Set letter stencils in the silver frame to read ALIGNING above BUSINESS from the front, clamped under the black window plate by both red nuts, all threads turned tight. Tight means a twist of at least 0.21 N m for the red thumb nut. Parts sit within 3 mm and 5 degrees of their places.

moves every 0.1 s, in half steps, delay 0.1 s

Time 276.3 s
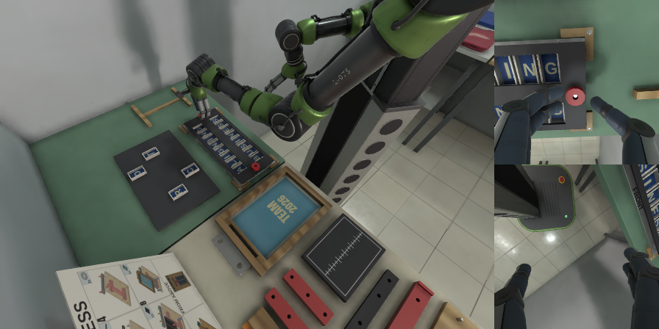C554 R541645443479598496404478481126t500425646i512574647m488574647e618564454 L458659431500600500446500584038t500528645i512473647m488473647e533597359

hold
L500506498
hold
L500500498
hold
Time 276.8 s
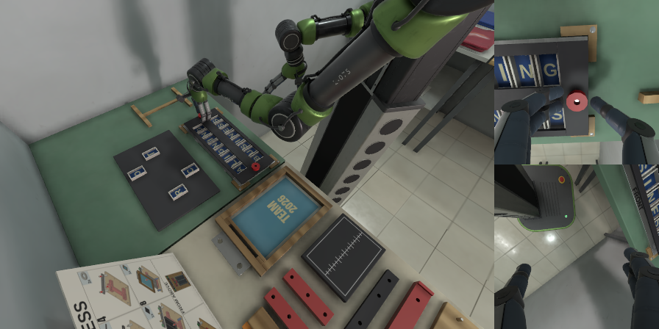C554 R541645443479598496404478481126t500425646i512574647m488574647e618564454 L458662430500600500446500584038t500528645i512473647m488473647e533597359

hold
Lt500492500i500509500m500508500
Lt500488500i500513500m500512500
Lt500491500i500508500m500508500
L500500498498500498500t500495498i500503498m500503499
Lt500487494i500508496m500507497
Lt500478489i500515493m500514493
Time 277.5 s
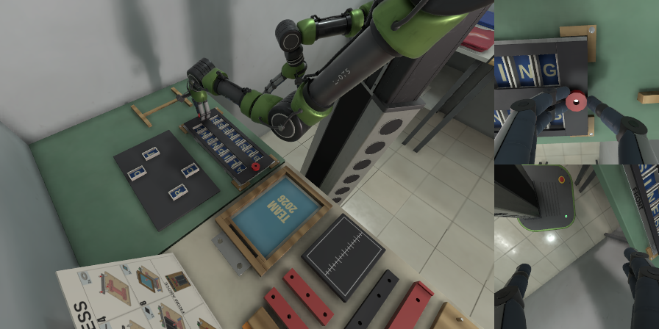C554 R541645443479598496404478481126t500425646i512574647m488574647e618564454 L458662431500600500446500584023t500522646i512482646m488482646e533597360

L503498496500512500500t500477489i500516493m500515493
L503498496500530500500t500476489i500518493m500517493
L503498496502548500500
L503496496500558500500m500516494
L501496496502562500500
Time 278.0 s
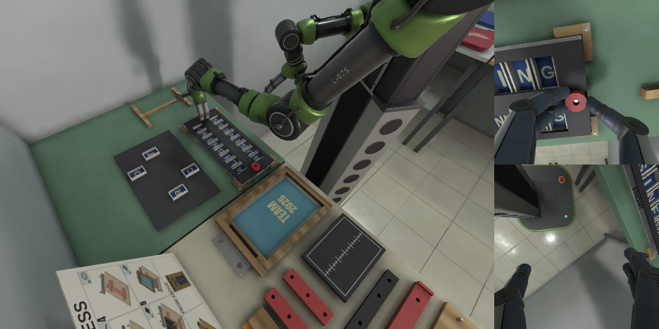C554 R541645443479598496404478481126t500425646i512574647m488574647e618564454 L458662431500600499457501590019t500520644i512483646m488484645e532597360

L501496496502562500500t500477490i500519493m500513495
L500498498502564500500
L498496498500564500500
L498496498500558500500
L498498498500544500500i500520491
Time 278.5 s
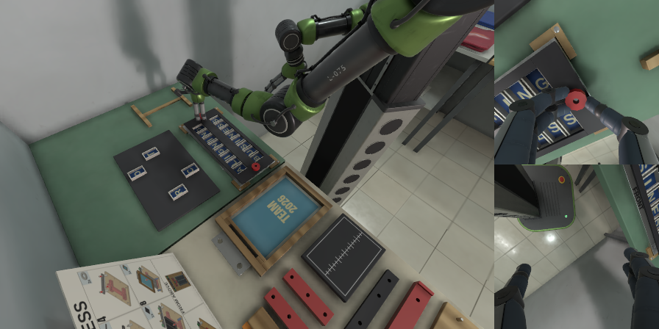C554 R541645443479598496404478481126t500425646i512574647m488574647e618564454 L459662431500600499502501600018t500519644i512482646m488486645e526594362

L498498498502534500500
L498496498502526500500
L498496498502524500500
L500500498500496500500
hold
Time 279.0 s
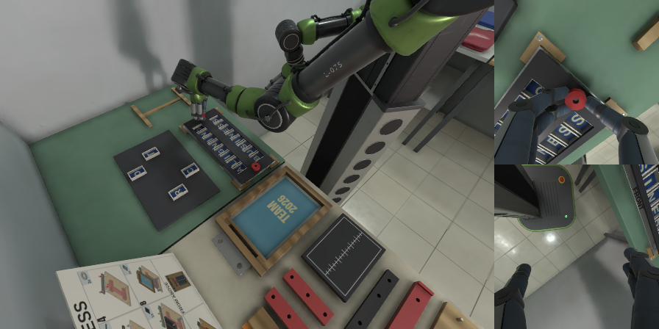C554 R541645443479598496404478481126t500425646i512574647m488574647e618564454 L459662431500600500521500598018t500519644i512481646m488486645e524592363

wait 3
Lt500485494i500514495m500508497
Lt500497499i500504499m500502499
Lt500501500i500499500m500499500
Lt500502500i500498500m500498500
Lt500503500i500497500m500497500
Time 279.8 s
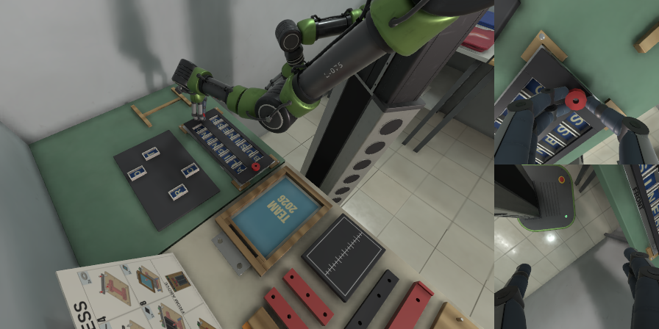C554 R541645443478598496404478481126t500425646i512574647m488574647e618564454 L459662431500600499517501599021t500521644i512480646m488485645e524593362

Lt500505500i500495500m500493500
Lt500511501i500489501m500485501
Lt500509501i500487501m500485501
Lt500507501i500488501m500491501
L502500498t500505500i500491500
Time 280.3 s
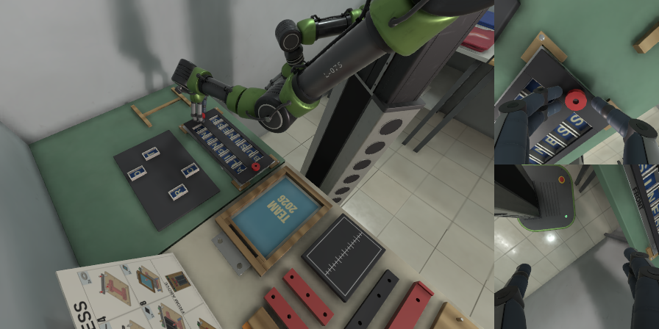C554 R541645443479598496404478481126t500425646i512574647m488574647e618564454 L459662431500600500517501599044t500531645i512470646m488470646e524593363

L502496498t500504500m500500501
L502480498i500495500
L500458498t500494500i500504500m500504500
L494430497t500485498i500513499m500510498
L481408492t500500501i500501500m500500499
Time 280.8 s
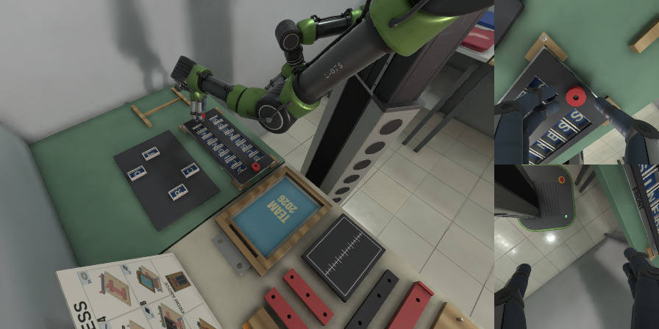C554 R541645443479598496404478481126t500425646i512574647m488574647e618564454 L459658431500600500517501599046t500531645i512465646m488471647e525593362

L453394481t500503500i500502500m500497500
L420394470t500506501i500498501m500495501
L394410459
L379434454
L373462451m500499500
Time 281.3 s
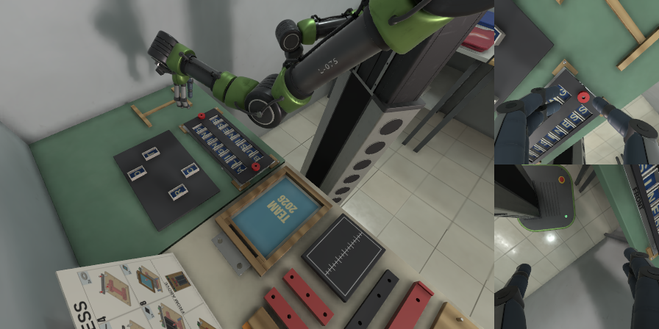C554 R541645443478598496404478481126t500425646i512574647m488574647e618564454 L446639426500600500517500599045t500531646i512468647m488470647e518589363

L379480452
L400492460
L428496470
L461496482
hold
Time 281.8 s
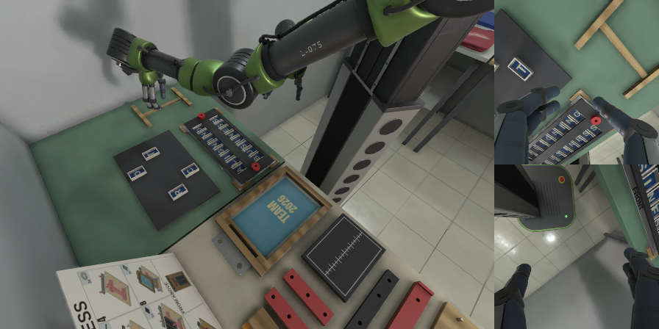C554 R541645443479598496404478481126t500425646i512574647m488574647e618564454 L424636418501600500517500599046t500532646i512468647m488469647e500575364

hold
L502498498
hold
L502500498502500500500
hold
hold
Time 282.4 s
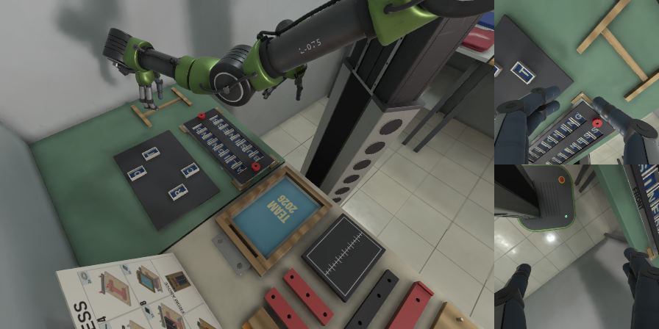C554 R541645443479598496404478481126t500425646i512574647m488574647e618564454 L423636417500600500517500599046t500532646i512468647m488469647e498574364

hold
hold
hold
hold
hold
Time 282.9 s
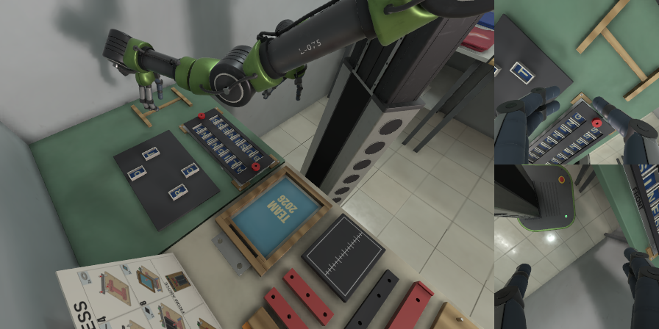C554 R541645443479598496404478481126t500425646i512574647m488574647e618564454 L423636417500600500517500599046t500532646i512468647m488469647e498574364

hold
hold
hold
hold
hold
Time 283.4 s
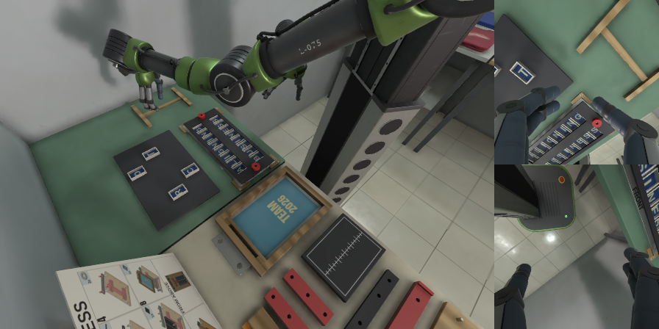C554 R541645443479598496404478481126t500425646i512574647m488574647e618564454 L423636417500600500517500599046t500532646i512468647m488469647e498574364

done
